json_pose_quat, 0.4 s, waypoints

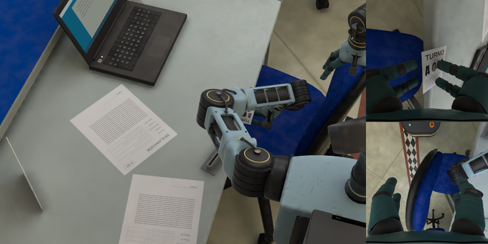R 470 66 295, 0 0 -100, 0 100 0, 112, tips 19 -66 131, 19 66 131, -19 66 131, -19 -66 131. L 486 338 -13, -1 66 -75, -1 75 66, 30, tips 19 23 109, 19 -23 109, -19 -23 109, -19 23 109. Camera -646 140 1592, 54 20 -82, 30 -95 -3
{"right": {"position": [0.470, 0.066, 0.295], "rotation": [0.001, 0.000, -1.000, 0.001], "gripper": 0.112, "thumb": [0.019, -0.066, 0.131], "index": [0.019, 0.066, 0.131], "middle": [-0.019, 0.066, 0.131], "ring": [-0.019, -0.066, 0.131]}, "left": {"position": [0.486, 0.338, -0.013], "rotation": [0.002, 0.006, -0.935, -0.355], "gripper": 0.030, "thumb": [0.019, 0.023, 0.109], "index": [0.019, -0.023, 0.109], "middle": [-0.019, -0.023, 0.109], "ring": [-0.019, 0.023, 0.109]}}

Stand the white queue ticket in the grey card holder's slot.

{"left": {"position": [0.485, 0.341, -0.012], "rotation": [0.001, 0.006, -0.933, -0.360], "gripper": 0.020, "thumb": [0.019, 0.018, 0.109], "index": [0.019, -0.018, 0.109], "middle": [-0.019, -0.018, 0.109], "ring": [-0.019, 0.018, 0.109]}}
